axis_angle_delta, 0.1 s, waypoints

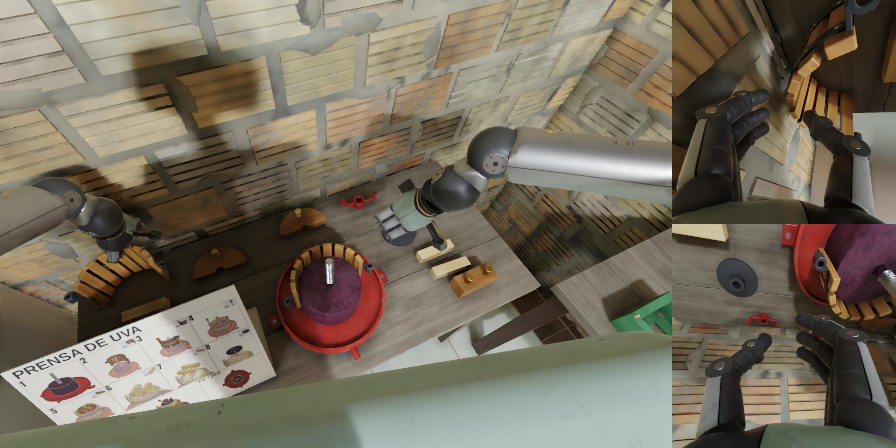R 501 -205 269, 37 19 -91, -46 89 0, 28, tips 0 -24 145, 23 22 147, 0 22 147, -23 22 147. L 603 475 169, 33 35 -88, -94 25 -25, 38, tips 0 31 145, 23 -25 146, 0 -25 146, -23 -25 146. Base. Camera 125 -10 873, 54 -8 -84, -15 -99 0

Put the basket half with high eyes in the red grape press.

right position: 0.0 0.1 0.0; rotation: 0.02 0.74 0.68 0.4; gripper: 2.8; thumb: 0.0 0.0 0.0; index: 0.0 0.1 0.0; middle: 0.0 0.0 0.0; ring: 0.0 0.1 0.1
left position: 0.0 0.0 0.0; rotation: -0.87 -0.43 0.25 0.4; gripper: 3.4; thumb: 0.0 -0.3 0.0; index: 0.0 0.0 0.0; middle: 0.0 0.0 0.0; ring: 0.0 0.0 0.0
base: 0.0 0.0 0.0
